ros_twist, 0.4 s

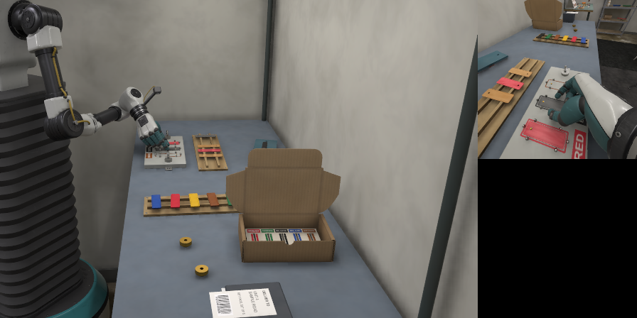R 269 -479 30, 33 -48 -81, -80 -60 2, 16, tips 16 25 124, 15 69 125, 7 44 68, -10 42 60, -22 40 55. Base. Camera -1078 -1493 652, 82 43 -37, 48 -88 3

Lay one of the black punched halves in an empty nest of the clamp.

twist: {linear: {x: 0.006, y: -0.009, z: 0.031}, angular: {x: 0.00, y: 0.00, z: 0.00}}
gripper: {position: 0.019}
thumb: {thumb_x: -0.002, thumb_y: -0.002, thumb_z: 0.000}
index: {index_x: 0.000, index_y: 0.000, index_z: 0.000}
middle: {middle_x: 0.000, middle_y: 0.000, middle_z: 0.000}
ring: {ring_x: 0.000, ring_y: 0.000, ring_z: 0.000}
little: {little_x: 0.000, little_y: 0.000, little_z: 0.000}
cmd_vel: {linear: {x: 0.000, y: 0.000}, angular: {z: 0.000}}
